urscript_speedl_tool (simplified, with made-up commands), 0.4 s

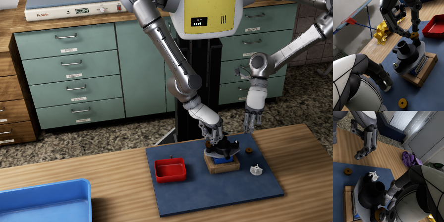R 127 911 1063, 0 100 0, 87 0 -49, 7, tips 17 39 135, 26 62 135, 7 62 135, -11 43 71. L 283 927 1154, 0 100 0, 25 0 97, 53, tips 13 -16 134, 25 -85 135, 7 -85 135, -11 -43 71. Base. Camera 1061, -2 59 80, 100 3 0

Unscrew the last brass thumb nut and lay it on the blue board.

right: speedl(in_tool([-0.002, -0.004, 0.001, 0.01, -0.02, 1.89]), a=5)
right: rq_move(237)
right: set_thumb([0.000, 0.000, 0.000])
right: set_index([0.000, 0.000, 0.000])
right: set_middle([0.000, 0.000, 0.000])
right: set_ring([0.000, 0.000, 0.000])
left: speedl(in_tool([0.003, -0.002, 0.000, 0.00, 0.00, 0.00]), a=5)
left: rq_move(124)
left: set_thumb([0.000, 0.000, 0.000])
left: set_index([0.000, 0.000, 0.000])
left: set_middle([0.000, 0.000, 0.000])
left: set_ring([0.000, 0.000, 0.000])
set_base([0.000, 0.001, 0.002])
